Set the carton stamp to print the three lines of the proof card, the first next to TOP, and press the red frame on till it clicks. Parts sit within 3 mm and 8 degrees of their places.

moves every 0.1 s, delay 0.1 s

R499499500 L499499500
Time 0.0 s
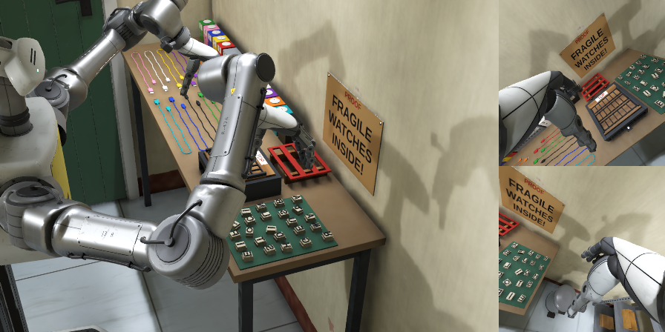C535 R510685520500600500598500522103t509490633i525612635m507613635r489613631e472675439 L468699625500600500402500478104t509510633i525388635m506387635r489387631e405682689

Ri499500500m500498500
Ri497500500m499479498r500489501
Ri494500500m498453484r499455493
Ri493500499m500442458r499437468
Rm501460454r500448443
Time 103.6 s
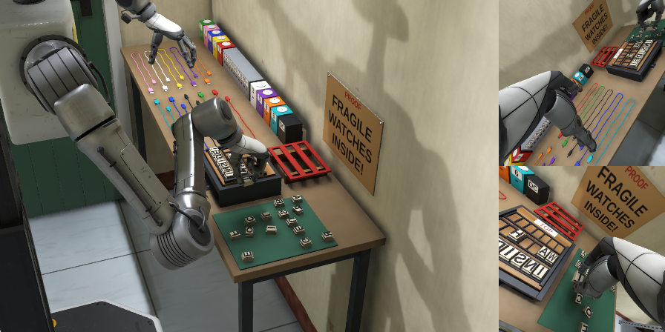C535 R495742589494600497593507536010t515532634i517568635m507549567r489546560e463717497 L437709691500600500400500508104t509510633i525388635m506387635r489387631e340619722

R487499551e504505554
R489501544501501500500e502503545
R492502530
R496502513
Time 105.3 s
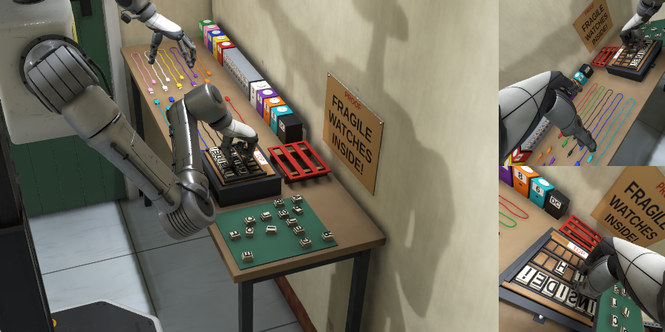C535 R489748615493600498595507532010t515532634i517568635m507549567r489546560e462721522 L437709691500600500400500508104t509510633i525388635m506387635r489387631e340619722

Ri500501500
hold
Rt500499500i500502500
Ri500502500
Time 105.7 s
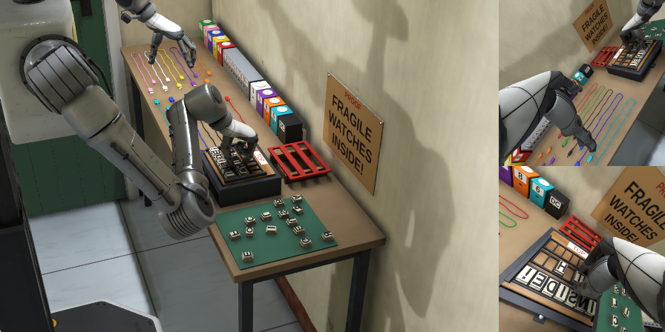C535 R489748615493600498595507532012t515530634i517568635m507549567r489546560e462721522 L437709691500600500400500508104t509510633i525388635m506387635r489387631e340619722

Rt500498500i500504500
Rt500497500
Ri499505501
R500500499i499505501
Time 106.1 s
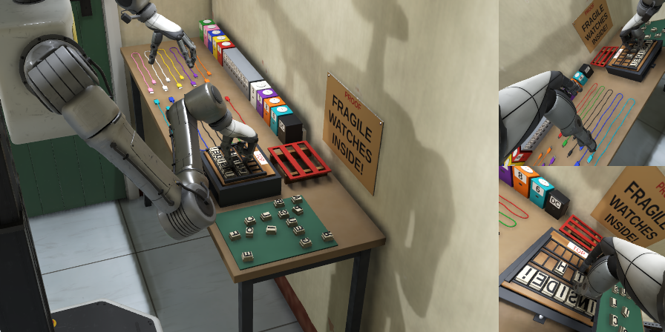C535 R489748615493600498595507532013t515530634i517569635m507549567r489546560e462721522 L437709691500600500400500508104t509510633i525388635m506387635r489387631e340619722

Rt499497500i499506501
R501499499t499497500
R501495498
R501487497t499497500i499507501
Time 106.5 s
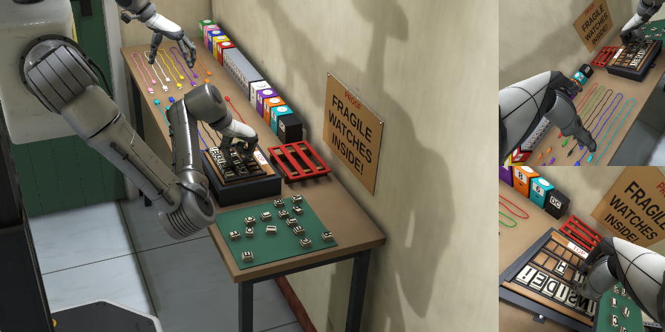C535 R489748615493600498594507532014t515528634i517569635m507549567r489546560e462721522 L437709691500600500400500508104t509510633i525388635m506387635r489387631e340619722

R501480485t500499500i499506501
R502475466500501500500t500502500i500501500m500499504r500499503e506495477
R503480449500502500500i500497500m500499506r500498506e502496461
R504490442500503500500m500500506r500497507e496497451
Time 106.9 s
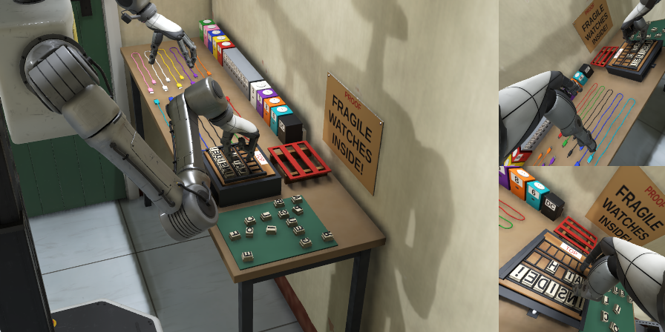C535 R490741609493600498595507531019t515527634i516576636m507548568r489546561e463720518 L437709691500600500400500508104t509510633i525388635m506387635r489387631e340619722

R504501440500503500500m500500503r500499506e489498446
R505508440499503500500m500500502r500500505e485496443
R504512441499503500500m500500502e481493443
R504514442499503500500m500500502e478490443
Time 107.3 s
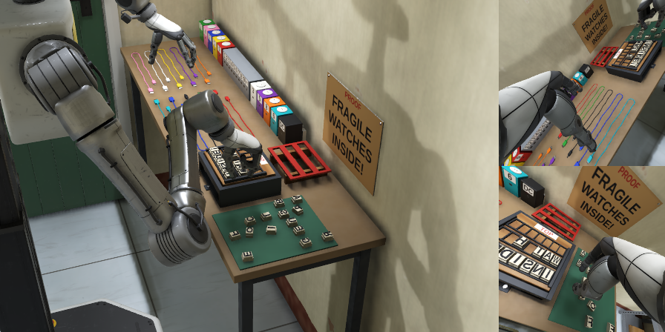C535 R492740585493600499596507528016t515528634i516573636m507548574r489543569e460718496 L437709691500600500400500508104t509510633i525388635m506387635r489387631e340619722

R504516442500503500500m500500502e476487443
R504518442500503500500m500500502e474484445
R504519443500503500500m500500502e472480448
R504521444m500500502e471478451
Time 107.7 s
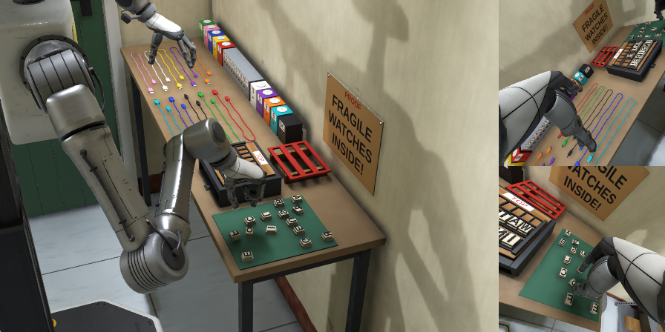C535 R494746561493600499597507524016t515528634i516573636m507547576r489544571e449713472 L437709691500600500400500508104t509510633i525388635m506387635r489387631e340619722

R504521449500502500500m500500502e473478459
R503520457m500500502e478481468
R502515471m500500502
R500509486
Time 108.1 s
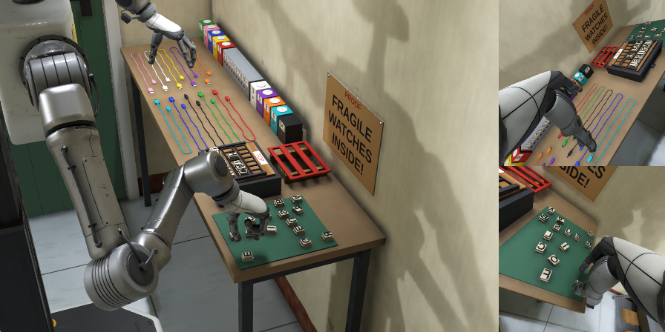C535 R496755541493600499597507521016t515528634i516573636m507547578r489544571e438704455 L437708691500600500400500508104t509510633i525388635m506387635r489387631e340619722

R500504496
hold
hold
hold
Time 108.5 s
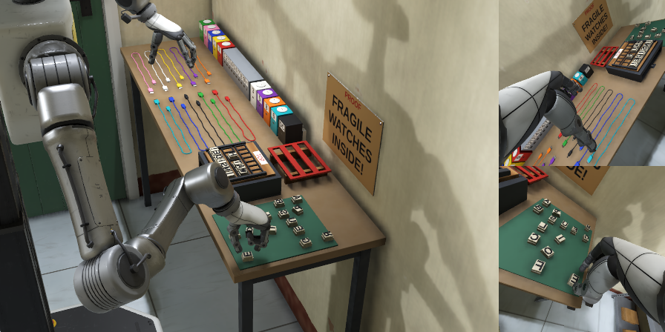C535 R496758537493600499597507521015t515528634i516573636m507547580r489544571e436703452 L437709691500600500400500508104t509510633i525388635m506387635r489387631e340619722

R499504500
R499510500
R499514499
R499514499
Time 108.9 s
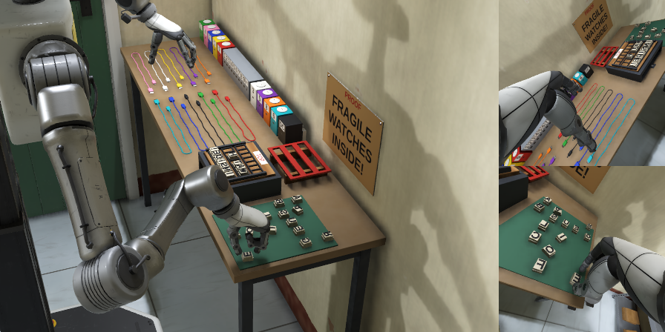C535 R496761538493600499597507521015t515528634i516573636m507547580r489544571e436704453 L437709691500600500400500508104t509510633i525388635m506387635r489387631e340619722

R499509499
hold
hold
Ri500497500
Rt500503501i500494500
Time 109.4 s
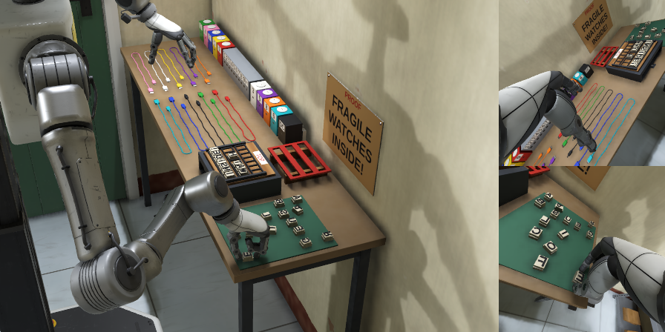C535 R496763537493600499597507521015t515528634i516573636m507547580r489544571e434705453 L437709691500600500400500508104t509510633i525388635m506387635r489387631e340619722

hold
R499500499t501504500i501494499
Rt500502499i500497499
Rt500506498i501493498m500500499r500500499
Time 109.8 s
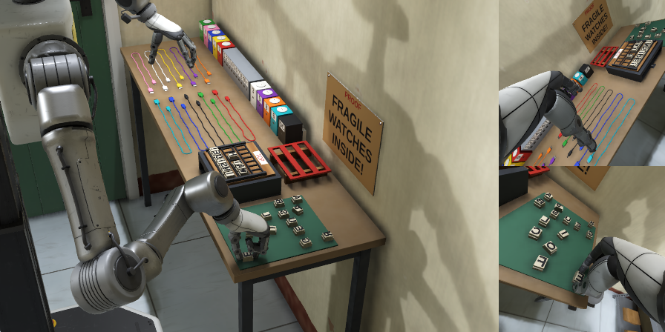C535 R496763537493600499598507521011t515530635i516569636m507547580r489544571e434705453 L437709691500600500400500508104t509510633i525388635m506387635r489387631e340619722

Rt501510498i501491498m500500496r500500497
Rt501510498
R500498499t500509498m500500497r500500497
R500497499t500509498m500500497r500500497
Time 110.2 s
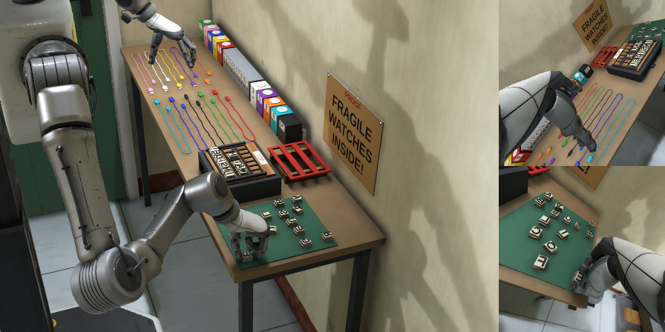C535 R496764537493600499597507521010t515531634i516567636m507547576r489544568e434705453 L437709691500600500400500508104t509510633i525388635m506387635r489387631e340619722

R499495500t500509498m500500497r500500497
R499488501t500509498m500500497r500500497
R499480505t500509498m500500497r500501497
R496474522e517505513
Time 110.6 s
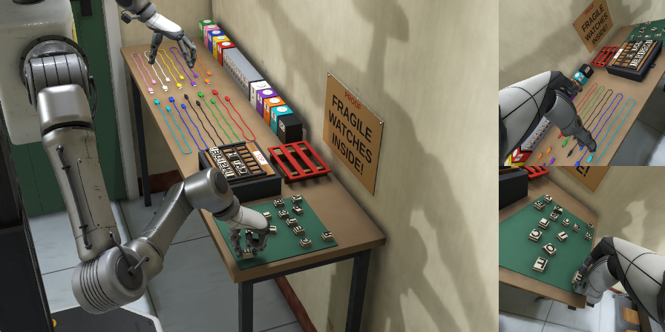C535 R496760538493600499598507521010t515531634i516567636m507547573r489544564e435705453 L437709691500600500400500508104t509510633i525388635m506387635r489387631e340619722

R494473539500499500500t500509498m500500497r500501497e525515529
R493475549500498500500e528521540
R493479551500497500500t501509498m500501497r500501498e527522544
R492483550500497500500e526520547
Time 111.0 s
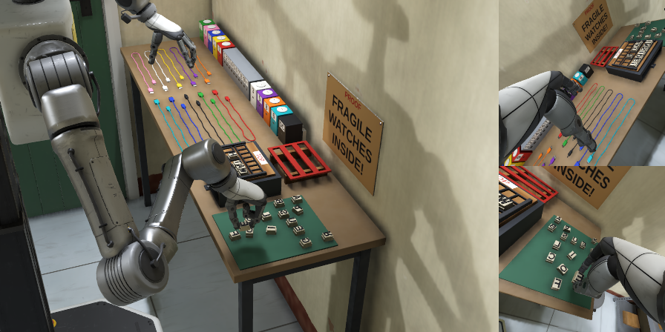C535 R494750554493600499597507523010t515531634i516567636m507547569r489545561e443710463 L437709691500600500400500508104t509510633i525388635m506387635r489387631e340619722

R492485550500497500500e524518549
R492487550500497500500e522515551
R492489550500497500500e520513553
R492490551500497500500e518511553
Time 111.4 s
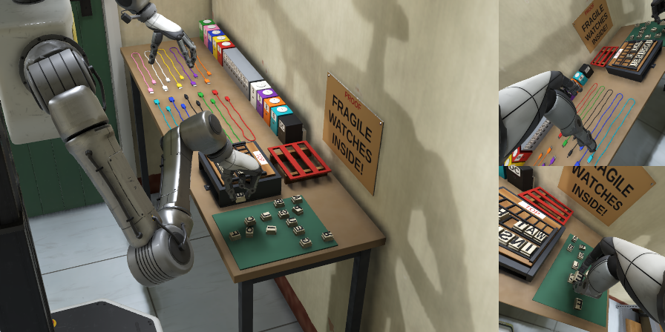C535 R491744575494600498596507527010t515531634i516567636m507548568r489546560e453717483 L437709691500600500400500508104t509510633i525388635m506387635r489387631e340619722

R492491551e516508553
R493492550501497500500e514504552
R493493550501497500500e511502551
R492494551501497500500e509500551
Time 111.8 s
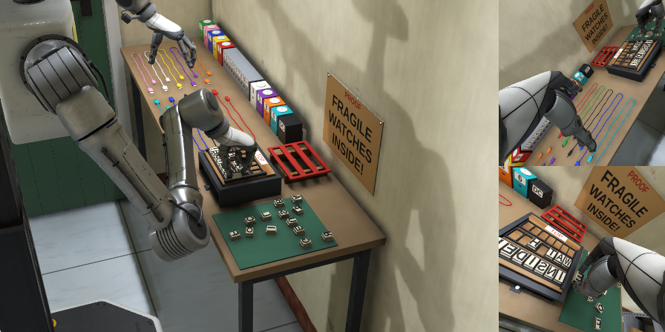C535 R488741596494600498595507530010t515531634i516567636m507548568r489546560e459721505 L437709691500600500400500508104t509510633i525388635m506387635r489387631e340619722

R492495551500498500500e507498551
R492497551500498500500e505496550
R492499549501498500500e505494546
R493502543501498500500e511488536
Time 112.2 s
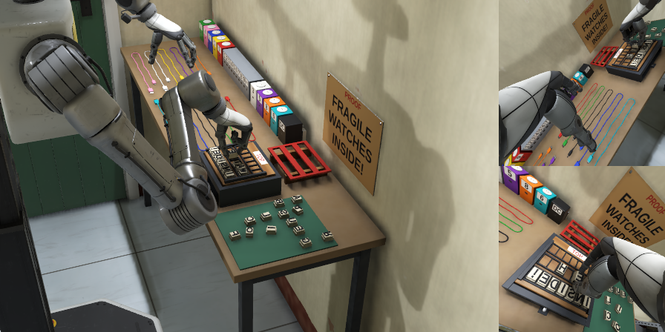C535 R485740618494600497594507533010t515531634i516567636m507548568r489546560e462720526 L437709691500600500400500508104t509510633i525388635m506387635r489387631e340619722

R494504533e512487527
R497504518e507492514
R499504505
hold
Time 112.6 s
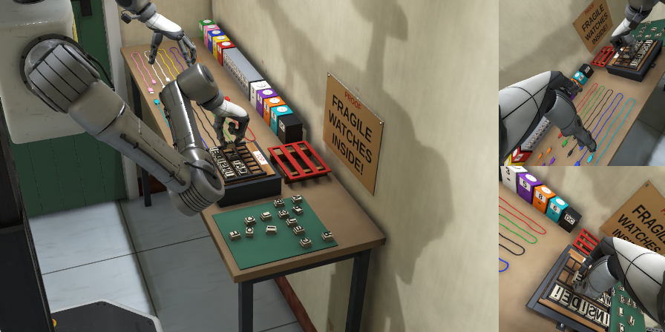C535 R483742630494600497594507534010t515531634i516567636m507548568r489546560e466716538 L437709691500600500400500508104t509510633i525388635m506387635r489387631e340619722

R499500498
hold
hold
R500506500
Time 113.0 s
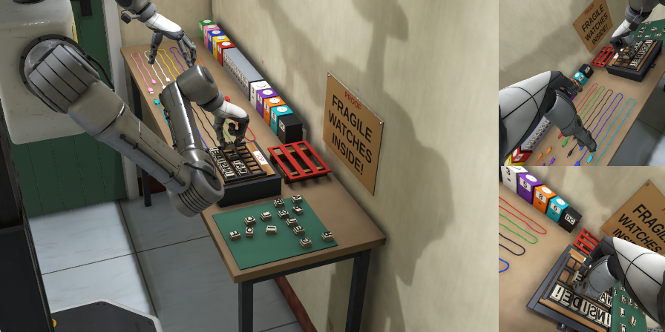C535 R483742630494600497594507534010t515531634i516567636m507548568r489546560e466716538 L437709691500600500400500508104t509510633i525388635m506387635r489387631e340619722

R500512500500501500500
R500514499
R499511498
R499507498
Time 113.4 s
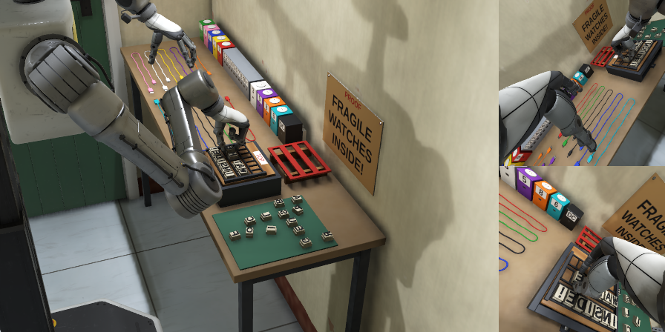C535 R483747630493600497594507534010t515531634i516567636m507548568r489546560e465717537 L437709691500600500400500508104t509510633i525388635m506387635r489387631e340619722

hold
hold
hold
Rt501504499i501496499
R500500499t500501500i500500501
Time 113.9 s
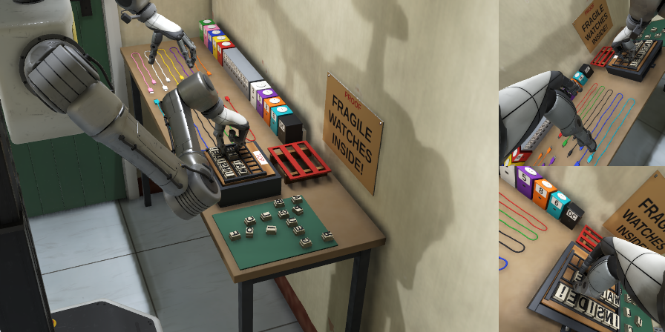C535 R483748630494600497594507534010t515531634i516567636m507548568r489546560e464718537 L437709691500600500400500508104t509510633i525388635m506387635r489387631e340619722

Rt500499500i500501500
hold
Rt500499500i500502500
hold
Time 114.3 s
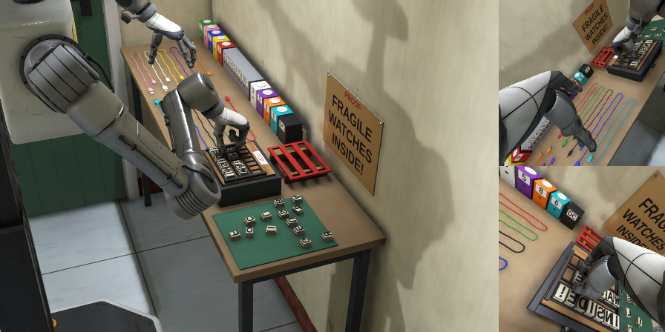C535 R483748630494600497594507534012t515529634i517568636m507548568r489546560e464718537 L437709691500600500400500508104t509510633i525388635m506387635r489387631e340619722

Rt500498500i500504500
Ri499504500
Rt500497500i499505500
hold
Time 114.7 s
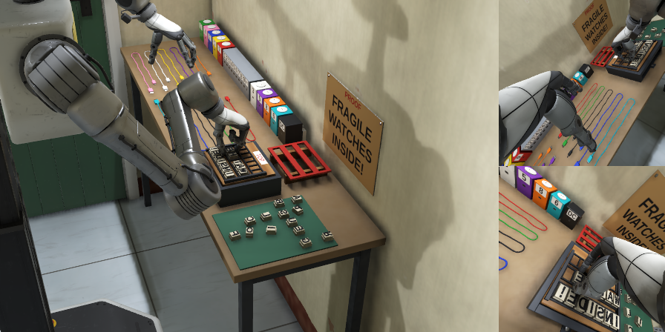C535 R483748630494600497594507534013t515529634i517568635m507548568r489546560e464718537 L437709691500600500400500508104t509510633i525388635m506387635r489387631e340619722

R500500499t500496500i499505501
Ri499506501
hold
R501499499i499507501
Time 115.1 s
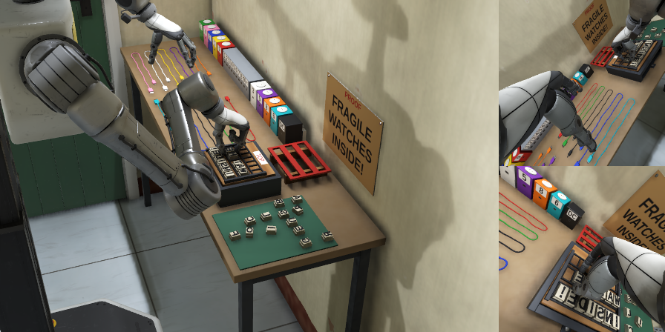C535 R483748630493600497594507534014t515528634i516569635m507548568r489546560e464718537 L437709691500600500400500508104t509510633i525388635m506387635r489387631e340619722

R501495498
R502487497t500499501i499506501m499499512r500498511
R509480489t500502500i500499500
R520475475501501499500t501508498i502491498m500500507r500499506e515492482
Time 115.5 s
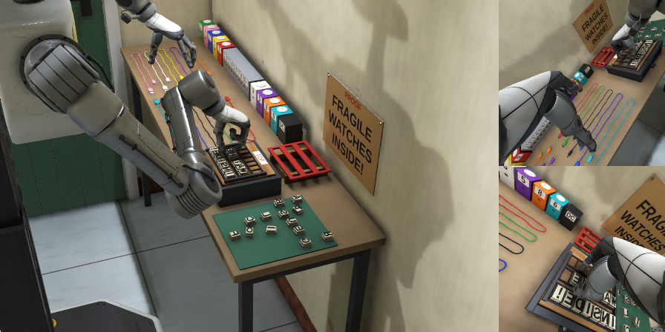C535 R484745630494600497594507534018t515526634i516575636m507547574r490544567e465717537 L437709691500600500400500508104t509510633i525388635m506387635r489387631e340619722

R529479462t501509498i502489498m500500497r500500497e517491468
R534487456501501498500t500501500i500501500m500500502r500500501e515492461
R535495455t500501500i499500500m500500502r500500501e510493458
R535500456500501498500t499496501i498506501r500500503e507493458
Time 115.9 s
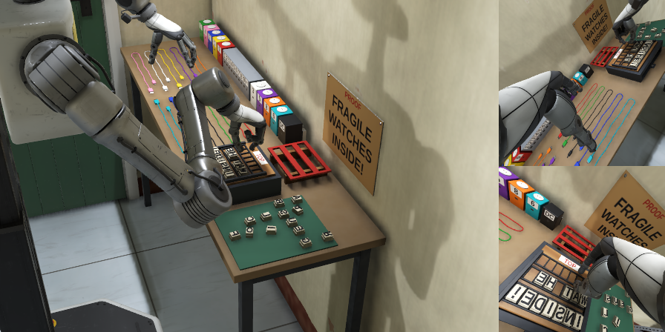C535 R495738617495600499594505533006t516533633i518566634m507547576r490543568e470714525 L437709691500600500400500508104t509510633i525388635m506387635r489387631e340619722

R535503457i499503501m500500502e505491458
R535506457500501498500i500503501e503491458
R535508456501501498500e500491458
R535510456501501498500e498491460
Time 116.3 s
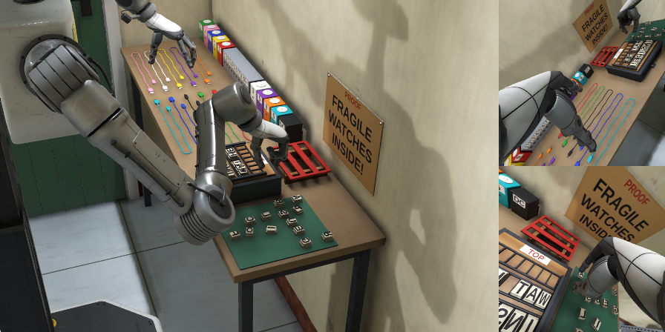C535 R510739600497600499595503532013t515530634i516571635m507547580r489543571e473711507 L437709691500600500400500508104t509510633i525388635m506387635r489387631e340619722

R535511456e497490463
R534512457501501498500e496490466
R534514457e495490468
R534515458501501498500e495490471
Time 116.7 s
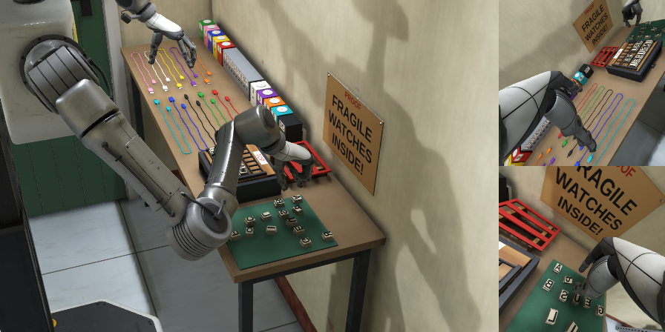C535 R526745580499600500595501531013t515530634i517571636m507547581r489543571e471707491 L437709691500600500400500508104t509510633i525388635m506387635r489387631e340619722

R534516458501501498500e495490474
R533518458500501497500e495491478
R529519462500501498500
R524518469
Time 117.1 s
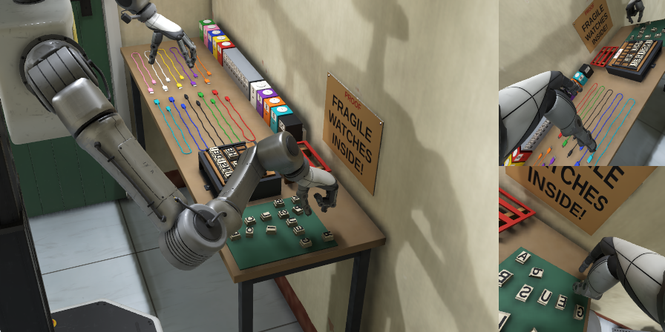C535 R540752563502600500595498530013t515530634i517571636m507547581r489543571e469703480 L437709691500600500400500508104t509510633i525388635m506387635r489387631e340619722

R516514479
R507508489
R501504497
hold
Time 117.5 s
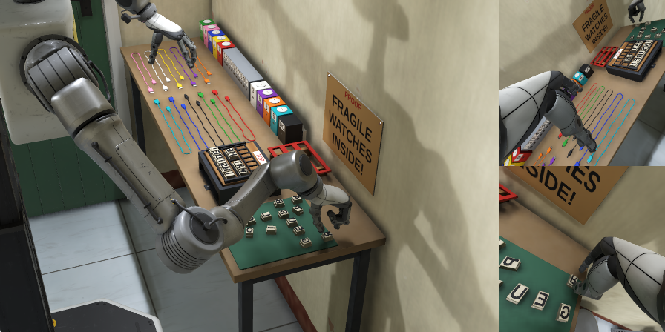C535 R546757556502600500596498530013t515530634i517571636m507547581r489543571e468701476 L437709691500600500400500508104t509510633i525388635m506387635r489387631e340619722

hold
hold
R498504500t500498500i500502500
R498510500
R498514500
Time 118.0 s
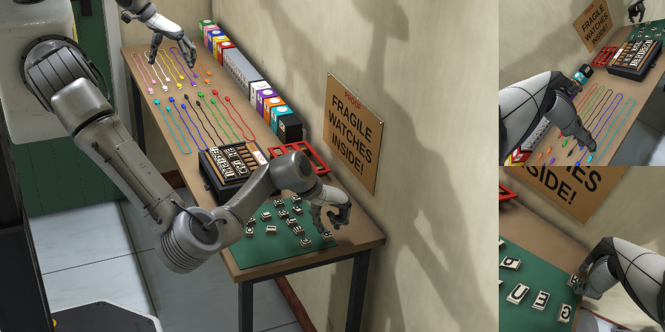C535 R546758556502600500596498529013t515529634i517571636m507547581r489543571e468702477 L437709691500600500400500508104t509510633i525388635m506387635r489387631e340619722

R499513500
R499509499
R499503499
hold
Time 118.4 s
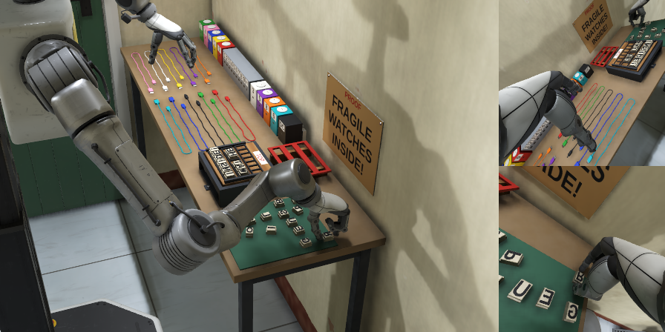C535 R546763557502600500596498529016t515528634i517573636m507547581r489543571e466705478 L437709691500600500400500508104t509510633i525388635m506387635r489387631e340619722

hold
Rt500503501i499496500
Rt501504501i500495500
Rt501505500i500494500
Rt501506500i501494500
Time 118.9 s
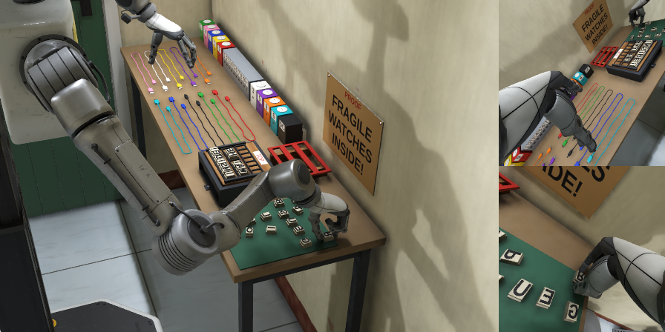C535 R546763557502600500596498529012t515530635i516570636m507547581r489543571e466705478 L437709691500600500400500508104t509510633i525388635m506387635r489387631e340619722

Rt500505499i500496499m500500499
Rt501509497i501492497m500500497r500500498
Rt501510497i501491497m500500496r500500497
R499499499t501511497i502490497r500500497
R499497499t500509498i501491498m500500497r500500497
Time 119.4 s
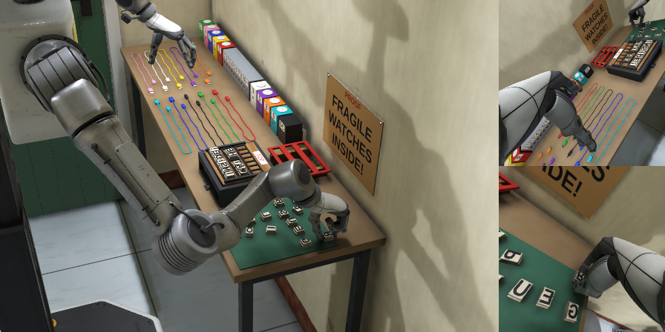C535 R546763556502600500596498529009t515532634i516568635m507547577r490544569e466705478 L437709691500600500400500508104t509510633i525388635m506387635r489387631e340619722

R500496499t501509498m500500497r500500497
R499492500t501508498i501493498m500500497r500500497
R498484501t500509498i501492498m500500497r500500497
R493477507501492499500
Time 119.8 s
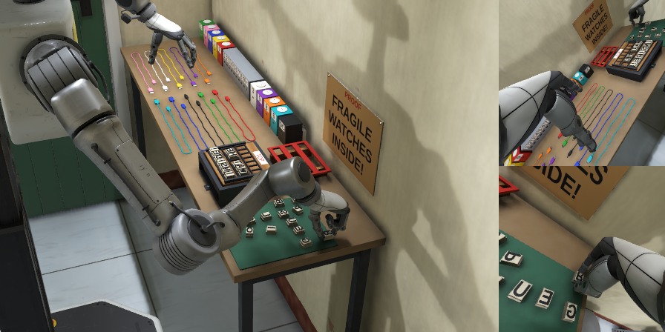C535 R546761557502600500596498529008t516533634i517567635m507547574r490544565e466704478 L437709691500600500400500508104t509510633i525388635m506387635r489387631e340619722

R486475516501477500500t500509498m500500497r500501497
R480477523500463500500e521464484
R478481525500454500500t500509498i501491497m500500497
R478484525500450501500t500509498m500501497r499501499
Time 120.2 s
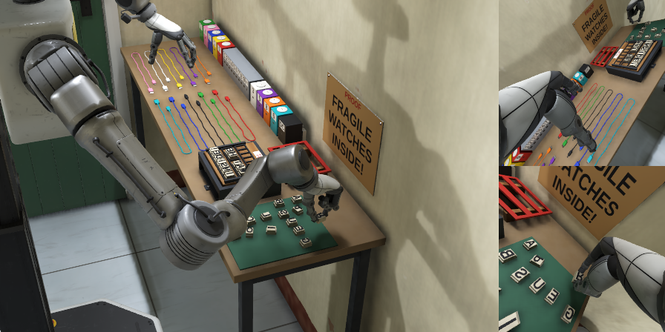C535 R541753563503600501584497555007t516533634i516567636m507547571r489544562e471696473 L437709691500600500400500508104t509510633i525388635m506387635r489387631e340619722

R478486525501449501500t500509498
R478487526501449501500t500509498r500502499
R478488526501449501500t500509498e536459528
R478489527500449501500t500509498e530476537
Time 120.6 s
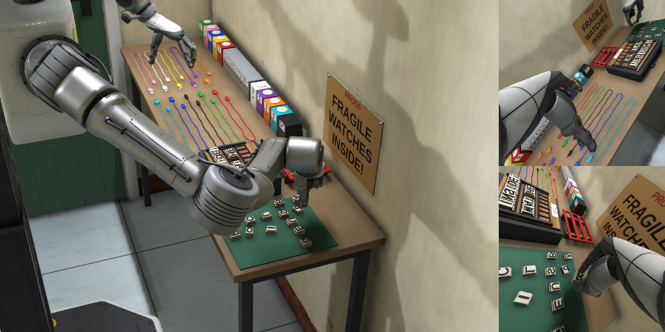C535 R532748573502600502527498596008t516533634i517567635m507548568r489546561e485675474 L437709691500600500400500508104t509510633i525388635m506387635r489387631e340619722

R476490529501448502500t500509498
R475490529501448502500t500509498
R475491529500448501500t500509497
R476492529500448501500t500509497
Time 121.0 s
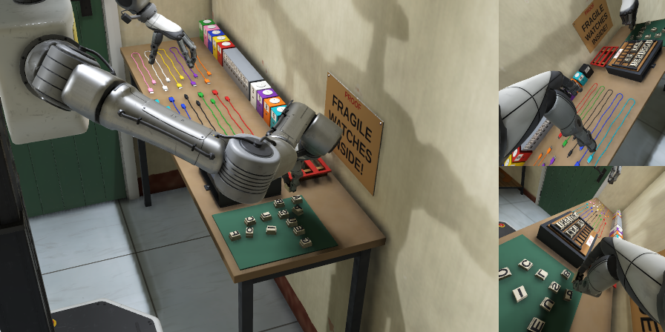C535 R521744586499600503449497586008t516533635i517567635m507548568r489547560e495669490 L437709691500600500400500508104t509510633i525388635m506387635r489387631e340619722

R476493530500448501500t500509498
R476494529500449501500t500509498e510499572
R475495529499449500500t500509498e506495575
R475496529499451500500t500509498e501494573
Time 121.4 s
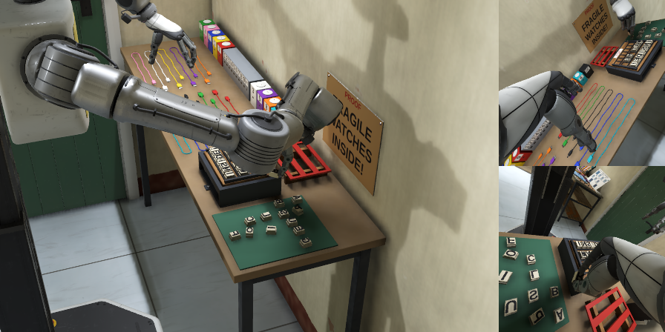C535 R512742598497600502405497530008t516533634i517567635m507548568r489547560e500671515 L437709691500600500400500508104t509510633i525388635m506387635r489387631e340619722

R475496528499456500500t500509498
R477498526499464500500t500509498
R480498522499474500500t500509497
R485500515500485500500t500509497
